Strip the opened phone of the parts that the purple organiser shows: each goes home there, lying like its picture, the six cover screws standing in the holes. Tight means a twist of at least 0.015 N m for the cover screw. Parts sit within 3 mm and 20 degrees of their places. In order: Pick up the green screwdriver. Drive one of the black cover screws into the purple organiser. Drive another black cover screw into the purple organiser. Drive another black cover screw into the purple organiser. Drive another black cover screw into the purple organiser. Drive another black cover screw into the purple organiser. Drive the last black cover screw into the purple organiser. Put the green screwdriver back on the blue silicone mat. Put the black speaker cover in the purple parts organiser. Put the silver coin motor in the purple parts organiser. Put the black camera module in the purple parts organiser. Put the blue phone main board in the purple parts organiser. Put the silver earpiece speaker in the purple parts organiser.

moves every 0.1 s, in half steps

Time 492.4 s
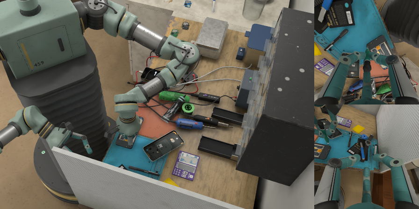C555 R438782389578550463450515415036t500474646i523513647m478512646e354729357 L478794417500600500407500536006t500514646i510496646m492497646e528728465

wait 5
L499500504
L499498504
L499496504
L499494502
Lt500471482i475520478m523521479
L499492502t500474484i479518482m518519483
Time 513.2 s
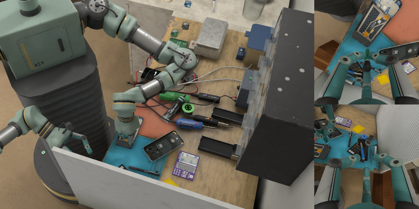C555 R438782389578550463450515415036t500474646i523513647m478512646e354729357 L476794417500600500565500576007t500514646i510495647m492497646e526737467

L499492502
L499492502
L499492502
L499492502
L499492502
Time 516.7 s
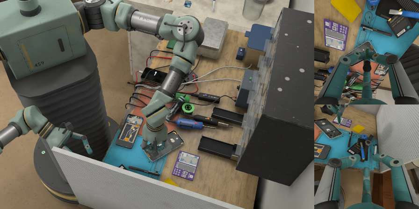C555 R438782389578550463450515415036t500474646i523513647m478512646e354729357 L502786404499600500415500448007t500514646i510495647m492497646e528694461

L525494490500444500500e434388433
L524494492501456498500t499472482e451432451
L515496495500474500500e478476476
hold
hold
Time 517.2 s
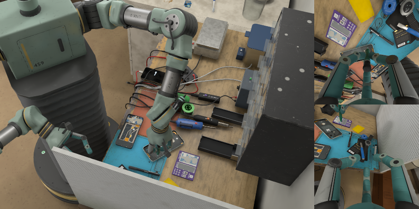C555 R438782389578550463450515415036t500474646i523513647m478512646e354729357 L506786402499600500432499427006t500514646i510495647m492497646e519679453

hold
hold
hold
hold
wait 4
L504498498501546498500e522538514
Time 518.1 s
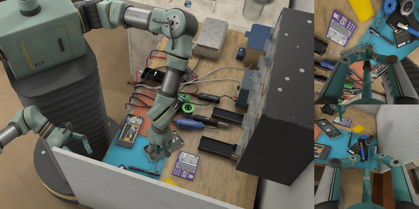C555 R438782389578550463450515415036t500474646i523513647m478512646e354729357 L506786402499600500432500427006t500514646i510495647m492497646e519679453

L511500490499590497500e543580533
L520500487499628497500e549596539
L526500486498636499500t499470479i475520478m523520479e535584527
L526498486500638500500t499467477i472522474m526521475e519558515
L521500485500638500500t499466475i469523470m529523471e512550508
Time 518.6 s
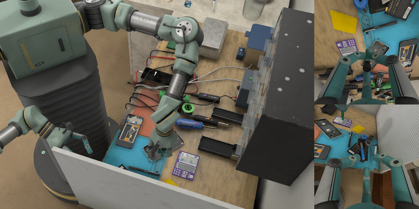C555 R438782389578550463450515415036t500474646i523513647m478512646e354729357 L511786399500600500400500508006t500514646i510495647m492497646e526693459

L519500486500638500500t499467476
L520500487500638500500
L519500489500638500500
L519500489500638500500
L521500490500638500500
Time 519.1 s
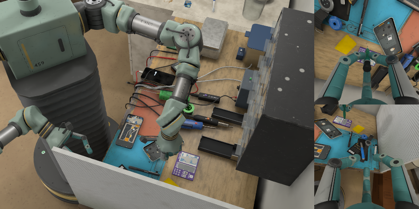C555 R438782389578550463450515415036t500474646i523513647m478512646e354729357 L515787396500600500454500589006t500514646i509495647m492497646e528702461

L521500490500640500500
L521498490500640500500
L520500491500640500500
L520498491500638500500
L522500493500638500500e497528498
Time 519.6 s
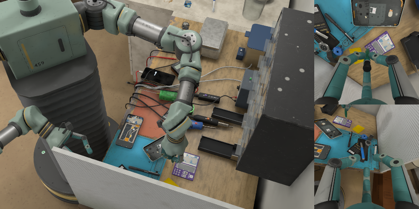C555 R438782389578550463450515415036t500474646i523513647m478512646e354729357 L520787394500600500551500586006t500514646i509495647m492497646e529710461

L524500492498638499500e496526495
L524500492498640499500
L524500492500640500500
L523502494500632500500
L515510495500594500500
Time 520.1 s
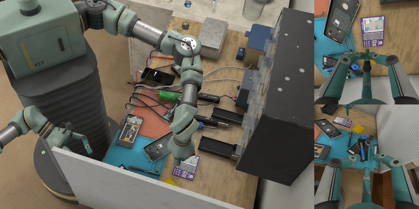C555 R438782389578550463450515415036t500474646i523513647m478512646e354729358 L526788392500600500600500504006t500514646i509495647m492497646e528715461

L508520498
L500524500
L499520502t499471481i475521478m524520479
L496514502t499474484i479519482m519518483
L498508503
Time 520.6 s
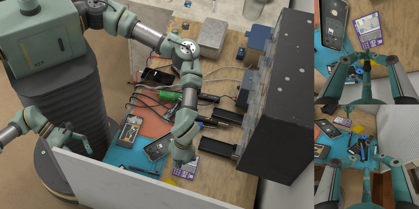C555 R438782389578550463450515415036t500474646i523513647m478512646e354729358 L526793391500600500600500491006t500514646i510495647m492497646e528719461

L497504501t499473483
Lt499472482m520518483
hold
L499496502
hold
